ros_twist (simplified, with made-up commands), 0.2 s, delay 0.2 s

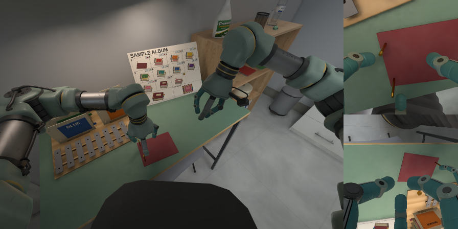R 444 -86 211, -15 28 -95, -16 94 30, 22, tips 0 -19 147, 16 9 147, -16 9 147. L 404 133 65, 0 0 -100, 74 -67 0, 79, tips 0 48 147, 41 -24 147, -41 -24 147. Base. Camera 106 5 560, 68 4 -73, 5 -100 0

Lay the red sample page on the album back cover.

right_twist: {linear: {x: 0.034, y: 0.117, z: -0.062}, angular: {x: 1.38, y: 0.27, z: 0.36}}
right_gripper: {position: 0.021}
right_thumb: {thumb_x: 0.000, thumb_y: 0.000, thumb_z: 0.000}
right_index: {index_x: 0.000, index_y: 0.000, index_z: 0.000}
right_middle: {middle_x: 0.000, middle_y: 0.000, middle_z: 0.000}
left_twist: {linear: {x: 0.031, y: 0.140, z: 0.066}, angular: {x: 0.05, y: -0.02, z: 0.64}}
left_gripper: {position: 0.046}
left_thumb: {thumb_x: 0.000, thumb_y: -0.032, thumb_z: 0.001}
left_index: {index_x: -0.029, index_y: 0.014, index_z: 0.001}
left_middle: {middle_x: 0.029, middle_y: 0.014, middle_z: 0.001}
cmd_vel: {linear: {x: 0.000, y: 0.000}, angular: {z: 0.00}}
